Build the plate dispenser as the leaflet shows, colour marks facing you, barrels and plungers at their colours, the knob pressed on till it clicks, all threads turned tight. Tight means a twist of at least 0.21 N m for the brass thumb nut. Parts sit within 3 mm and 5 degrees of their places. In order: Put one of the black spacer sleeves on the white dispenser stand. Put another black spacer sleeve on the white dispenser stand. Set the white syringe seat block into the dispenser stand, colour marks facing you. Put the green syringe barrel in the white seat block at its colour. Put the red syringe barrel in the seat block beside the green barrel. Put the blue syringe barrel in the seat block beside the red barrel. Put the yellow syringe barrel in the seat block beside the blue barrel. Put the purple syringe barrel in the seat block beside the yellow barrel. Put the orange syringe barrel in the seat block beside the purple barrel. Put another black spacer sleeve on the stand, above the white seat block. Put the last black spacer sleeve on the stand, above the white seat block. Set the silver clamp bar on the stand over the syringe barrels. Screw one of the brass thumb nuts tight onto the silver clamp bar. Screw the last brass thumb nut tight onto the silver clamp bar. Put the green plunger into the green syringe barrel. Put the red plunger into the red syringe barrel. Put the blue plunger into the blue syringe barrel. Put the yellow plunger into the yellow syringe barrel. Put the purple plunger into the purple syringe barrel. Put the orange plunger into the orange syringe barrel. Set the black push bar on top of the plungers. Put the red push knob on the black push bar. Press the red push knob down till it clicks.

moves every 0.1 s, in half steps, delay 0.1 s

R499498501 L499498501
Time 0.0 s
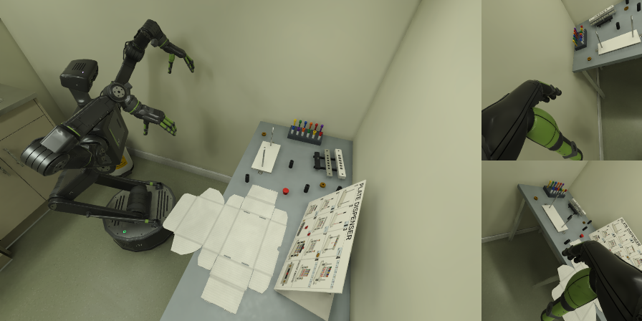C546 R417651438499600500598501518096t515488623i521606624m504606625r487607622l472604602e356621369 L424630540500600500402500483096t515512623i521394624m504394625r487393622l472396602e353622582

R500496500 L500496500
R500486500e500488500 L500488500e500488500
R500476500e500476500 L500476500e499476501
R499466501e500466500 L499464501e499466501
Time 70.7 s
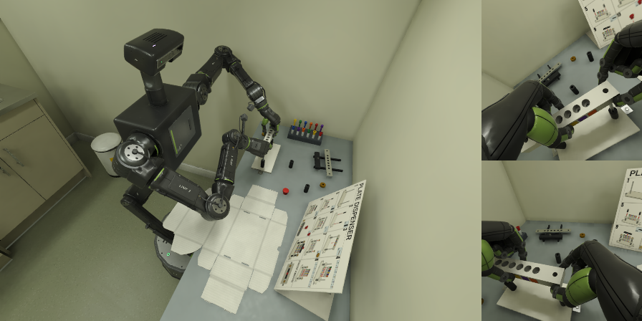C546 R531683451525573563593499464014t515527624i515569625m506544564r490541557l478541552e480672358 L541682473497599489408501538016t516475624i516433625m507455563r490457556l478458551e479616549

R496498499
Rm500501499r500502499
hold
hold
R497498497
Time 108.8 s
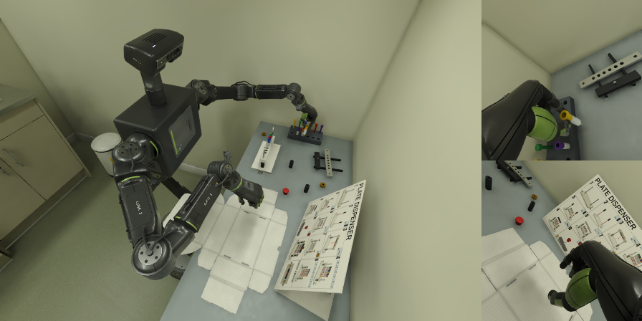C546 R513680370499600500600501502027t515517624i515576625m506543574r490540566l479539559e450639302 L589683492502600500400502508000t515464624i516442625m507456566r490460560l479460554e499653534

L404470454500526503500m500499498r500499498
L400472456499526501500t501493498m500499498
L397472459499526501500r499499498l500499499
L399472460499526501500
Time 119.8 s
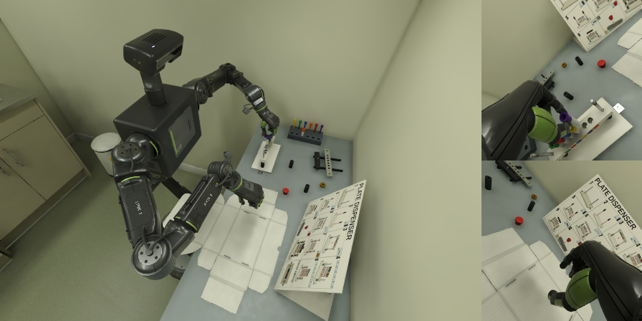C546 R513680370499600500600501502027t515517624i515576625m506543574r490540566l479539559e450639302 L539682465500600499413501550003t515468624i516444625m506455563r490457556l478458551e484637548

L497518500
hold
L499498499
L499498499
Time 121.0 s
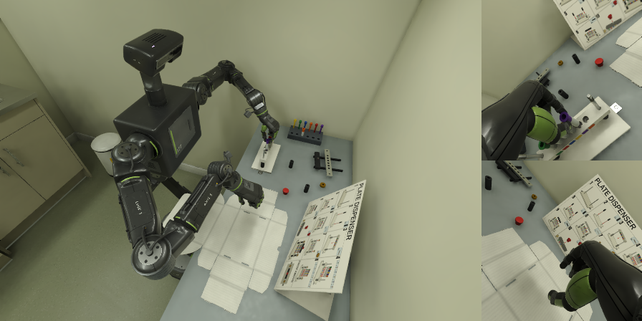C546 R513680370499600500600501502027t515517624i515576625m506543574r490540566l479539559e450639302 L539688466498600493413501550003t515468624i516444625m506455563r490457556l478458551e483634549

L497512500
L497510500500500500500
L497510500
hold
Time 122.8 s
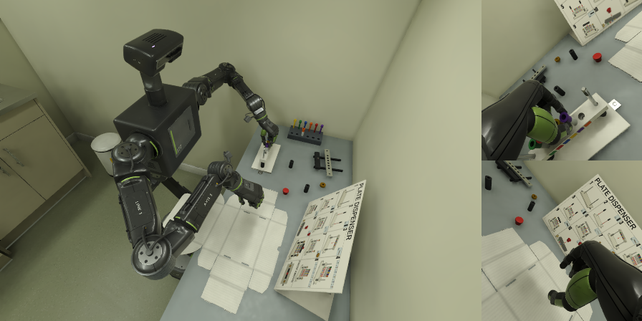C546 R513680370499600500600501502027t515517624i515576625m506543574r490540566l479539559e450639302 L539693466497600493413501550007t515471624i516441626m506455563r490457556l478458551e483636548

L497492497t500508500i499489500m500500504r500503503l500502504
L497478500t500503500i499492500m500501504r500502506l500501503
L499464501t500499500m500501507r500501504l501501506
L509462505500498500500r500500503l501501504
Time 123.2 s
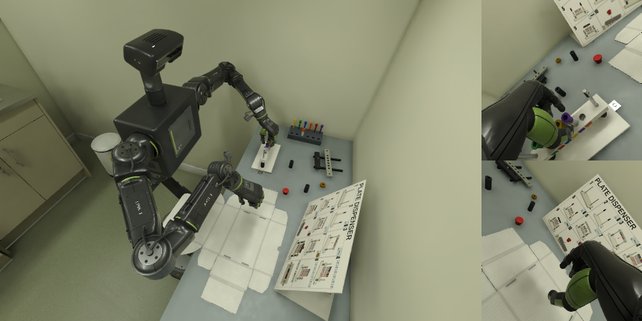C546 R513680370499600500600501502027t515517624i515576625m506543574r490540566l479539559e450639302 L539689466498600493413501550016t515476624i515432625m507456568r490460561l478460555e483634549

L523468513500494500500m500499504r500500502l501501504
L549480526501488499500i500501500m500500502r500500502l500500502
L573494536503484500500m500500502r500500502
L587504544503480500500r500500502l500500501
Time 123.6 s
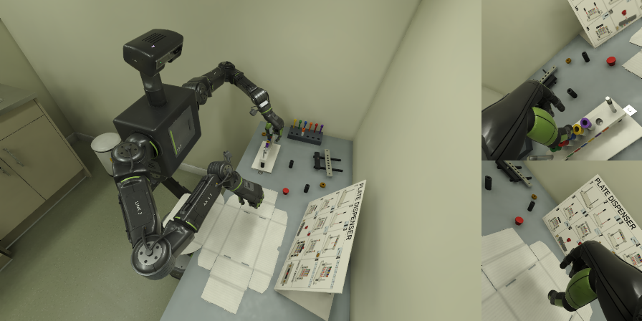C546 R513680369499600500600501502027t515517624i515576625m506543574r490540566l479539559e450639302 L550685471498600494410501543015t515474624i515432626m507456572r490460564l479461559e484638547

L592510548503478497500m500500502r500500502
L593512549503478497500
L593512549504480498500r500500501
L590512552504480498500
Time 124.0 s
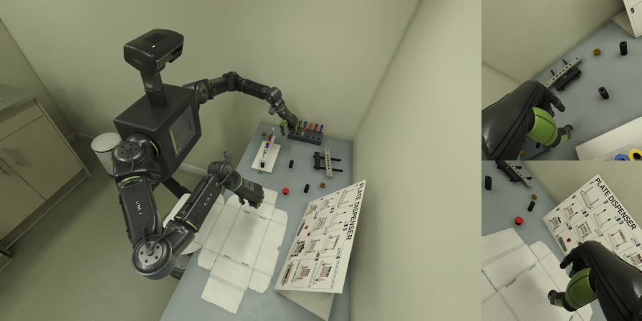C546 R513680370499600500600501502027t515517624i515576625m506543574r490540566l479539559e450639302 L571688483499600495404500528015t515474624i515432625m507456574r490460566l479461560e490649541

L587514559504478498500
L580516570504478498500
L570520574504478498500
L558520579504480496500
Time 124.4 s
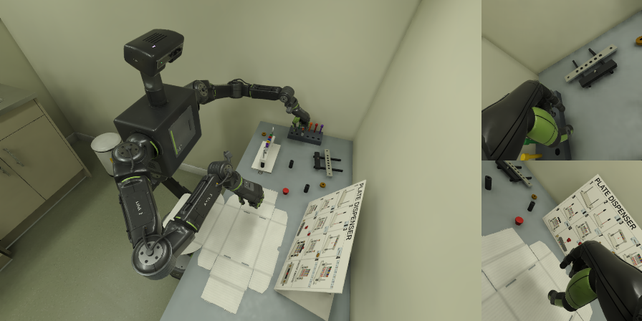C546 R513680370499600500600501502027t515517624i515576625m506543574r490540566l479539559e450639302 L591693500499600497400499510015t515474624i515432625m507456574r490460566l479461560e497655535

L546520577504482496500
L533514562504486498500
L519508539503490500500
L508502518
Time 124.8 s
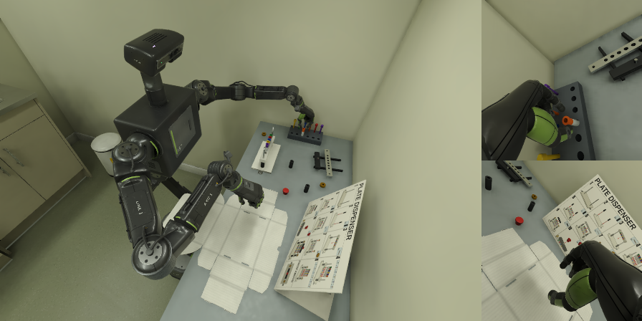C546 R513680370499600500600501502027t515517624i515576625m506543574r490540566l479539559e450639302 L597697512500600499400500501015t515474624i515432625m507456574r490460566l479461560e499656532

L502498504
hold
hold
L497506497
L498518496
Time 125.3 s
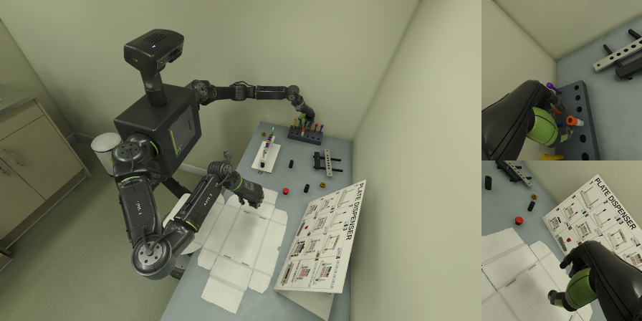C546 R513680370499600500600501502027t515517624i515576625m506543574r490540566l479539559e450639302 L598697512500600499400500501015t515474624i515432625m507456574r490460566l479461560e500656532

L500526497
L499526499t500496500i500505500
L499520499
L497510497t500496500i500506500e499496501
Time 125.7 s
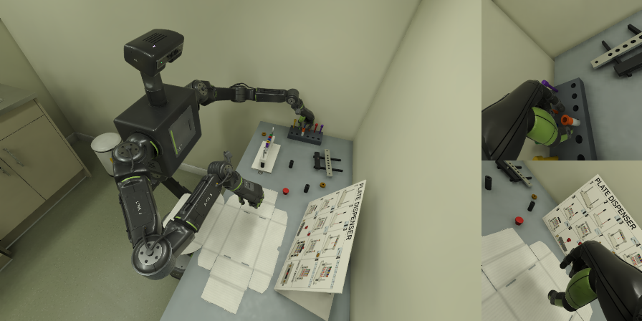C546 R513680370499600500600501502027t515517624i515576625m506543574r490540566l479539559e450639302 L598703511500600499400500500010t515472624i515435626m507456574r490460566l479461560e499658531

L496502499t500496500i501506500e500494503
L497496500i501506500
Lt500497500i501506500
Lt500496500i501506500
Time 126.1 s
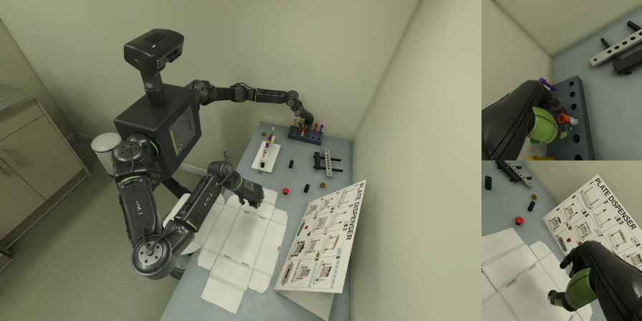C546 R513680370499600500600501502027t515517624i515576625m506543574r490540566l479539559e450639302 L598704511500600499400500500004t515468624i516442626m507456574r490460566l479461560e499657531

Lt500499500i500502499
L499494499t500495499i500505498m500500499r500500499l500500499
L497480500t501491497i501509496m500500497r500500497l501500497
L496464499
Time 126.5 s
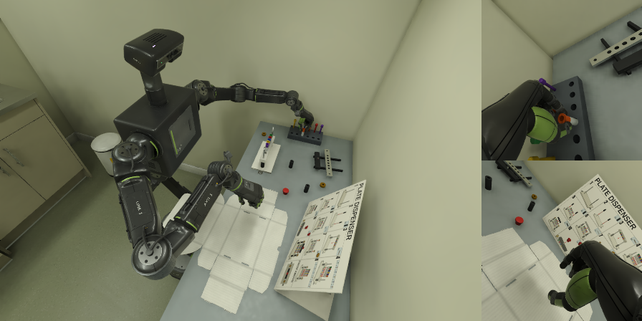C546 R513680370499600500600501502027t515517624i515576625m506543574r490540566l479539559e450639302 L598703511500600499400500501003t515468625i516443626m507456574r490460565l479461559e499657532

L494452495m500500497r500500497
L491446486500504500500m500500497r500500497l501500497
L478444464499510499500t501491498m500500497
L464448441500514500500m500500497r500500497
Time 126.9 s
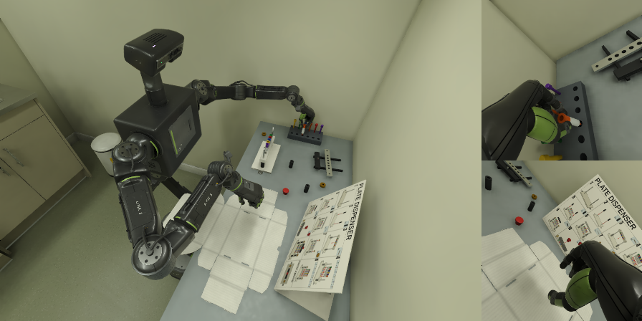C546 R513680370499600500600501502027t515517624i515576625m506543574r490540566l479539559e450639302 L596692508501600499400501504002t515467624i516444625m507456569r490460561l480461555e499654534

L454454423500516500500m500500497r500500497l500500498
L448456418500518500500
L436460421500518500500m500500497r500499498l500499498
L427462426500518500500
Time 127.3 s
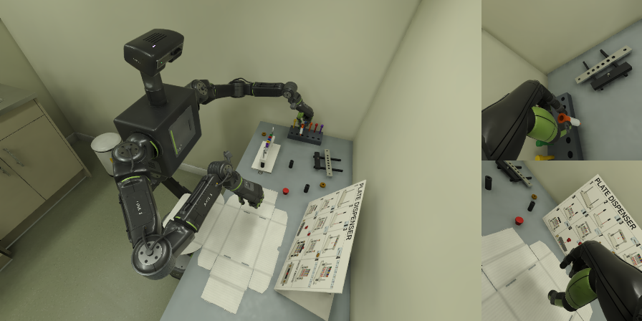C546 R513680369499600500600501502027t515517624i515576625m506543574r490540566l479539559e450639302 L585682490501600500401501517002t515467624i516444625m507456566r491460558l479461553e497652536

L417468433500520500500m500500497r499499498
L411472441499520501500m500499498r499499499l500499499
L407474445499518501500
L405476447499518501500
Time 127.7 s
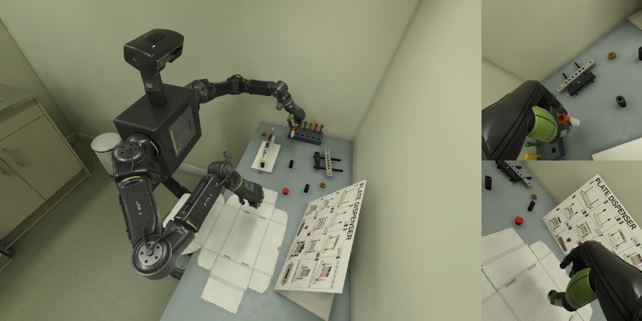C546 R513680370499600500600501502027t515517624i515576625m506543574r490540566l479539559e450639302 L569677478501600500404501529002t515467624i516444625m507455564r490459557l479459552e493647541

L404476448499520501500m500500499r500499499l500499499
L405476450500520503500
L410480451500518503500
L420486457500516500500
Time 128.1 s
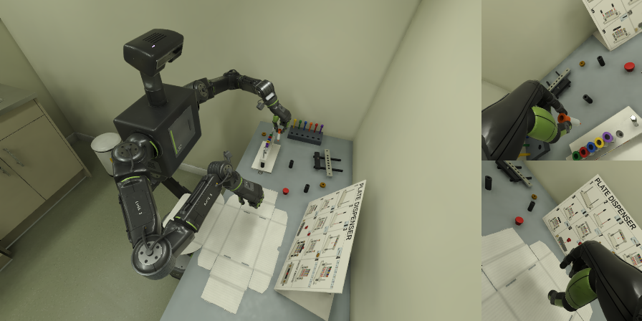C546 R513680370499600500600501502027t515517624i515576625m506543574r490540566l479539559e450639302 L546672466501600500410501544002t515467624i516444625m507455563r490458556l478458551e490644543

L440502468500512500500
L464520481499508501500
L482536490
L494546497
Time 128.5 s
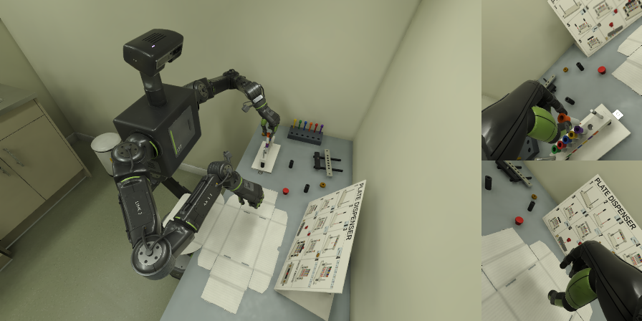C546 R513680369499600500600501502027t515517624i515576625m506543574r490540566l479539559e450639302 L537676461501600499413501550002t515467624i516444625m507455563r490458556l478458551e489644544

L497544500
L499534501
L499518499
hold
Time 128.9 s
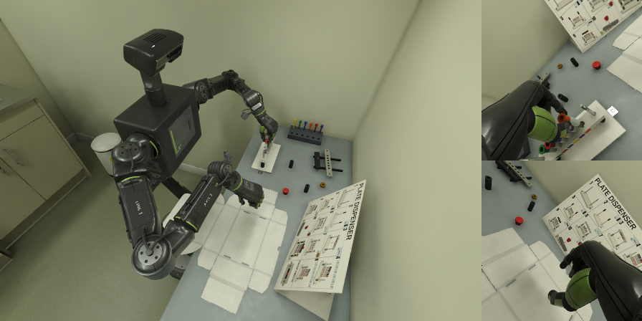C546 R513680370499600500600501502027t515517624i515576625m506543574r490540566l479539559e450639302 L537684461500600499413501550002t515467624i516444625m507455563r490458556l478458551e487645544

hold
hold
L499504499506500497500
L497510497507500495500
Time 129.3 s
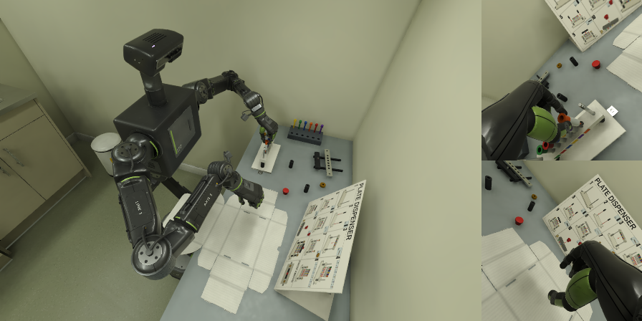C546 R513680370499600500600501502027t515517624i515576625m506543574r490540566l479539559e450639302 L537685461502600502413501550002t515467624i516444625m507455563r490458556l478458551e488646544

L497514497504500496500
L497518500
L497516500
L499512499
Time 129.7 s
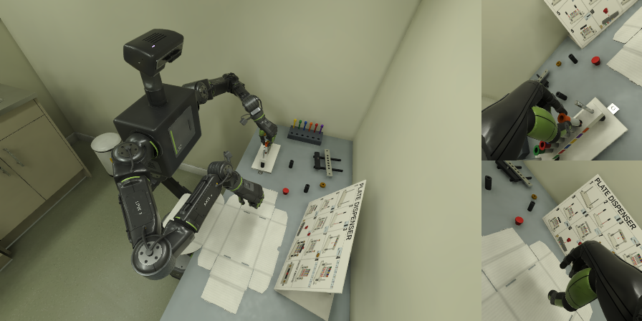C546 R513680370499600500600501502027t515517624i515576625m506543574r490540566l479539559e450639302 L537688461503600503413501550002t515467624i516444625m507455563r490458556l478458551e488648543

L499510499
L499508499
L497504500
hold
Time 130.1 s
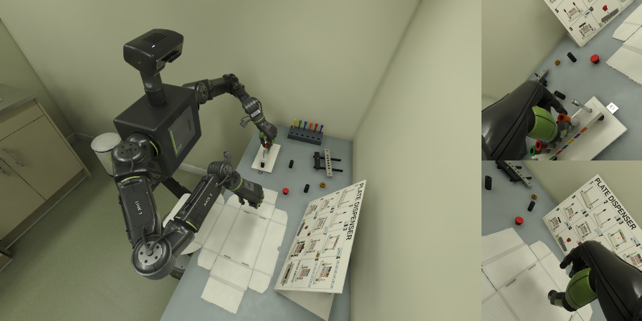C546 R513680370499600500600501502027t515517624i515576625m506543574r490540566l479539559e450639302 L537691460503600503413501550002t515467624i516444625m507455563r490458556l478458551e487649543

hold
hold
L499504499
L499510499
L497510500
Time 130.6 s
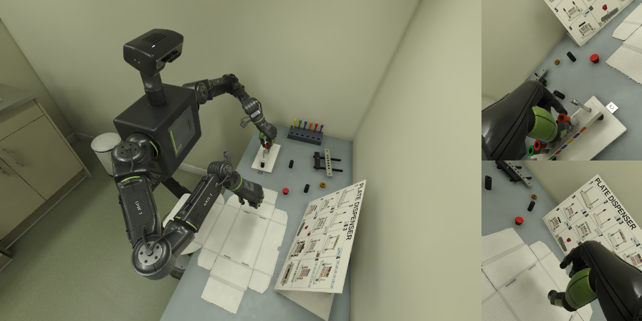C546 R513680370499600500600501502027t515517624i515576625m506543574r490540566l479539559e450639302 L537692460503600503413501550002t515467624i516444625m507455563r490458556l478458551e487650543

L497508500
hold
hold
hold
Lt501495499i501504499
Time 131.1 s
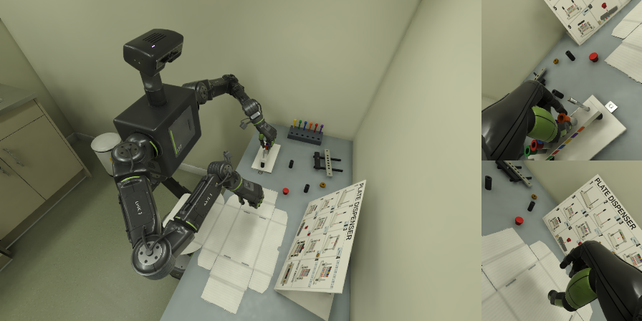C546 R513680369499600500600501502027t515517624i515576625m506543574r490540566l479539559e450639302 L537693460503600503413501550002t515467624i516444625m507455563r490458556l478458551e487650543

L499498499t499500500i500501500
L499496499t500502500i500498500
L497496500t500504500i499496500
L497496500t500508500i499490500m500500502r500501502l500501501
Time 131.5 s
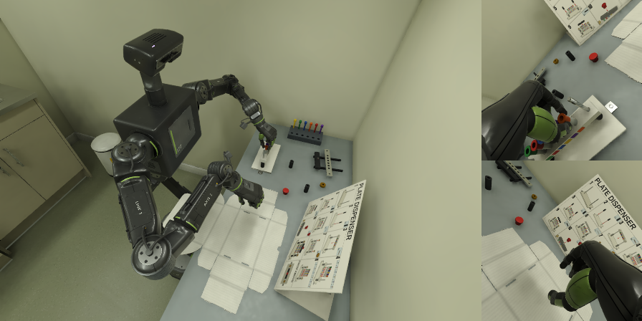C546 R513680370499600500600501502027t515517624i515576625m506543574r490540566l479539559e450639302 L537693460503600503413501550005t515469624i516442625m507455563r490458556l478458551e487650543

L497492500i499490500m500503504r500501506l501503503
L499480499t500503500m499500505r500500505l500501504
L500468497500502500500i500498500m500502506r500501503l500501503
L507464493500506500500m499498505r500500502l500499504
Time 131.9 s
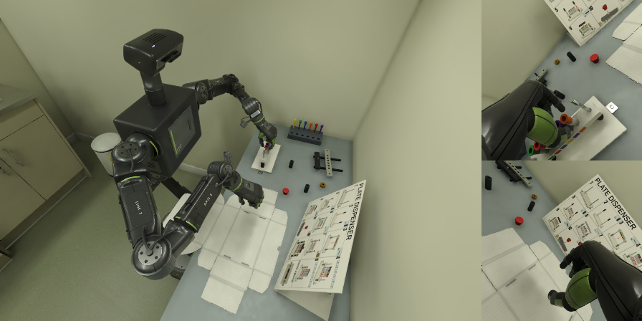C546 R513680370499600500600501502027t515517624i515576625m506543574r490540566l479539559e450639302 L537689460503600502414501550015t515475624i515432625m506456568r490459561l478460555e488649543

L518468484500510500500t500502500i500498500m500500506r500500502l501501504
L538482464499518501500r500500502l501501504
L558498447499528501500r500500502
L570508437500532500500r500500502
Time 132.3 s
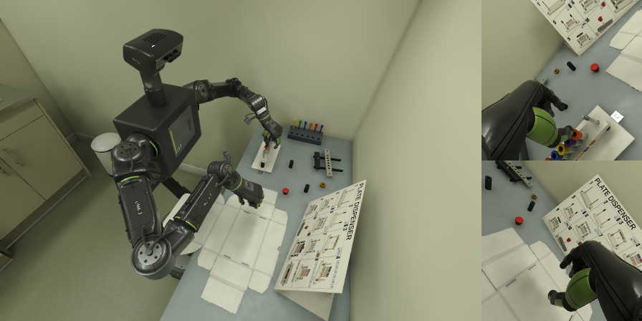C546 R513680370499600500600501502027t515517624i515576625m506543574r490540566l479539559e450639302 L546685453502600502422501562018t514476624i515430626m506457573r490459564l479461559e495656535

L574512432500534500500m500500501r500500502
L574514430499536501500
L574516430497536500500
L571518430499536499500
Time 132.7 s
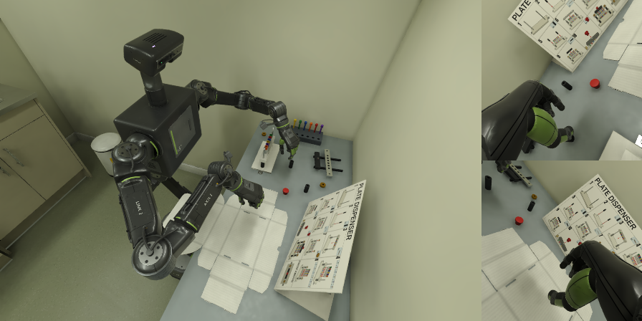C546 R513680369499600500600501502027t515517624i515576625m506543574r490540566l479539559e450639302 L563689438501600501441500581018t514476624i515430626m506457574r490459565l479461559e508664517

L570520426499536499500
L565524422500536500500
L560528422500534500500
L552536431497532500500
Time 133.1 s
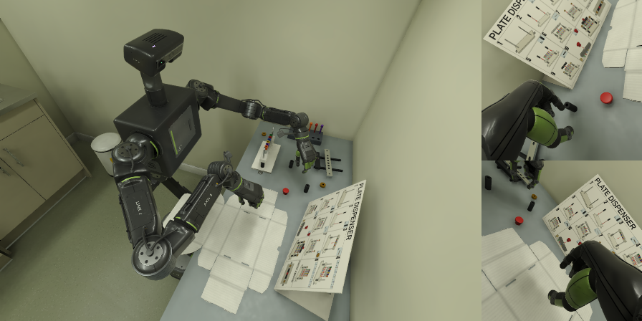C546 R513680369499600500600501502027t515517624i515576625m506543574r490540566l479539559e450639302 L578694421500600500465500594018t514476624i515430626m506457574r490459565l479461559e519663495

L541544446497528500500
L522542469500522500500
L508536488501514499500
L501520499500506497500
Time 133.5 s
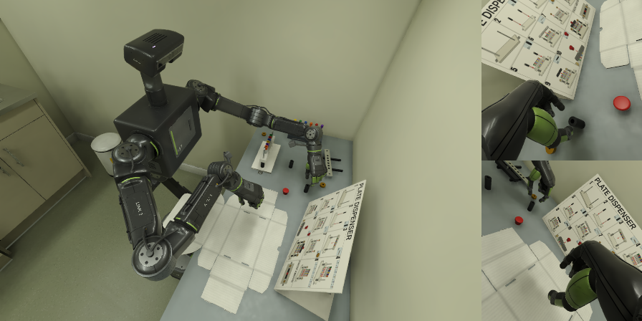C546 R513680369499600500600501502027t515517624i515576625m506543574r490540566l479539559e450639302 L584704412500600500483500599018t514476624i515430626m506457574r490459565l479461559e523662481

L499506501499502499500
hold
hold
hold
hold
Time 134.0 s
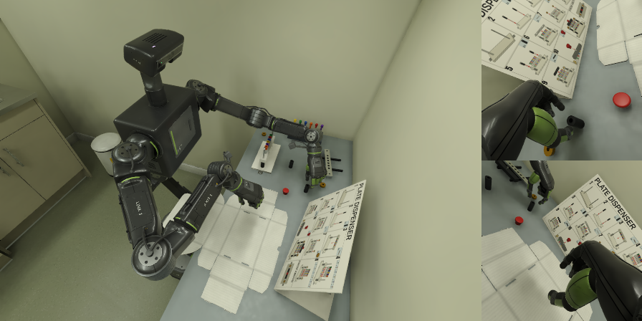C546 R513680369499600500600501502027t515517624i515576625m506543574r490540566l479539559e450639302 L584705412500600499483501599018t514476624i515430626m506457574r490459565l479461559e522662481

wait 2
L497498503
hold
L499498501
hold
L497502500
L496510502
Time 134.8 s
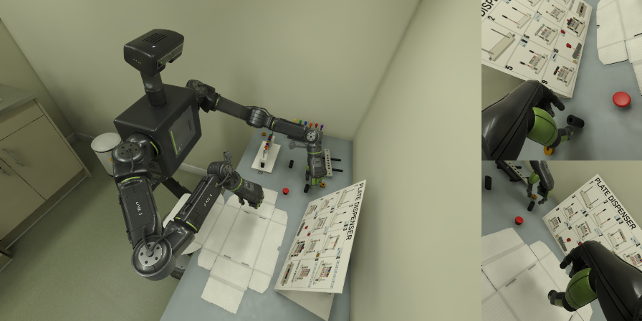C546 R513680369499600500600501502027t515517624i515576625m506543574r490540566l479539559e450639302 L584705413500600499483501599018t514476624i515430626m506457574r490459565l479461559e522662481

L497520503
L499528501
L497526500t501495500i500506500
L497516500
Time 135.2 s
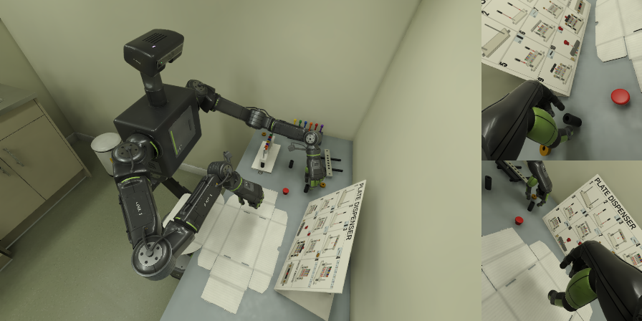C546 R513680369499600500600501502027t515517624i515576625m506543574r490540566l479539559e450639302 L584711413500600499483501599017t515476624i515430626m506457574r490459565l479461559e521664480

L499506501t500495500
Lt500495500i500506500
Lt500496500i500506500
Lt500496500i500506500
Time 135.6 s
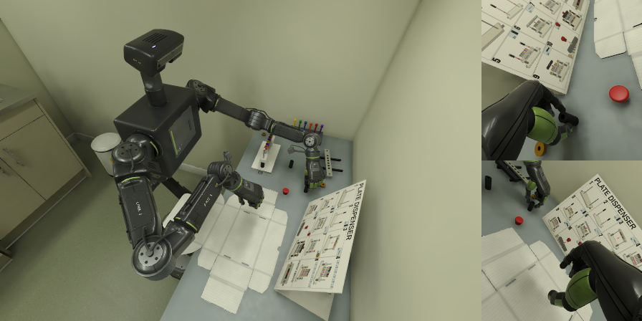C546 R513680369499600500600501502027t515517624i515576625m506543574r490540566l479539559e450639302 L584712413500600499483501599008t515470625i515437626m506457574r490459565l479461559e521665480

Lt500498499i500503499
Lt501493498i501506498m500500498r500500499l500500499
L496490502t501490497i502509497m500500497r500500497l501500497
L493474505i501508497
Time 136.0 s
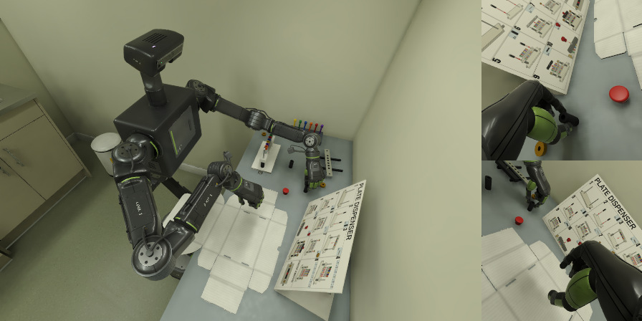C546 R513680369499600500600501502027t515517624i515576625m506543574r490540566l479539559e450639302 L584711413500600499483501599006t515469624i516439626m506456573r490459564l479461558e521665480

L481458515500496500500i502509497m500500497r500500497
L461446532500494500500m500500497r500500497l501500497
L440442546500494500500i501508498m500500497e484502583
L429442555500494500500m500500497r500500497
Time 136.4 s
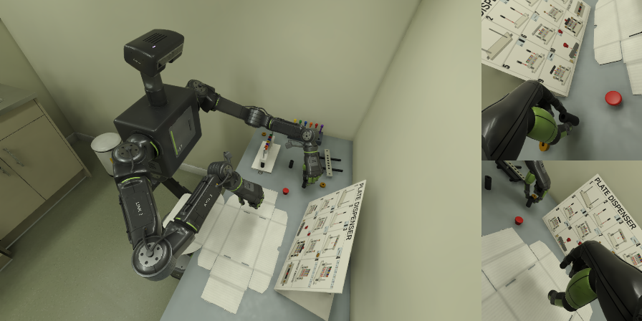C546 R513680369499600500600501502027t515517624i515576625m506543574r490540566l479539559e450639302 L578702417501600499480501598006t515469624i516439625m507456570r490460561l480461555e519665493

L422444559499494501500m500500497r500499497l500500498
L422442559500492503500
L422442559500492503500m500500497r499499498l500499498
L424442558500494503500
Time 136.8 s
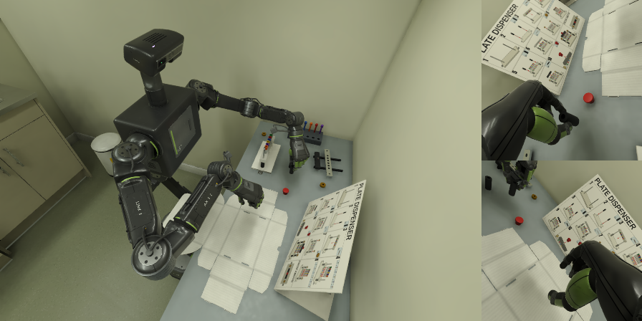C546 R513680369499600500600501502027t515517624i515576625m506543574r490540566l479539559e450639302 L562690430501600499475501597006t515469624i515439626m507456566r491459558l479461553e512663513

L422442559500494503500
L422442559500492500500i501509497m500499498r500499499l500499499
L425446556500492500500
L429452555500494503500
